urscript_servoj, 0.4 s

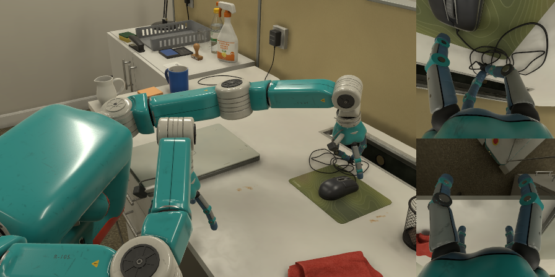R joints 106 21 -54 104 98 -108 16, 353 27 62, 0 0 -100, 0 100 0, 126, tips 0 -73 123, 72 0 123, 0 72 123, -72 0 123. L joints 104 46 -71 30 -103 92 -155, 706 416 45, 16 21 -96, -93 -31 -22, 3, tips 0 8 122, 76 0 121, 0 -8 123, -75 0 122. Torso joints 173. Camera 630 -652 674, -26 83 -49, 96 29 -2
servoj([1.8467, 0.3698, -0.9448, 1.8099, 1.7143, -1.8816, 0.2848]) # right
rq_move(0) # right
set_thumb([0.000, -0.073, 0.123]) # right
set_index([0.072, 0.000, 0.123]) # right
set_middle([0.000, 0.072, 0.123]) # right
set_ring([-0.072, 0.000, 0.123]) # right
servoj([1.8166, 0.8082, -1.2344, 0.5283, -1.8005, 1.5990, -2.7115]) # left
rq_move(250) # left
set_thumb([0.000, 0.008, 0.122]) # left
set_index([0.076, 0.000, 0.121]) # left
set_middle([0.000, -0.008, 0.123]) # left
set_ring([-0.075, 0.000, 0.122]) # left
set_torso([0.173])

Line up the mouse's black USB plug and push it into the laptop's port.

servoj([1.8352, 0.8136, -1.2347, 0.5328, -1.7989, 1.6193, -2.7103]) # left
rq_move(255) # left
set_thumb([0.000, -0.012, 0.107]) # left
set_index([0.076, 0.000, 0.122]) # left
set_middle([0.000, 0.023, 0.096]) # left
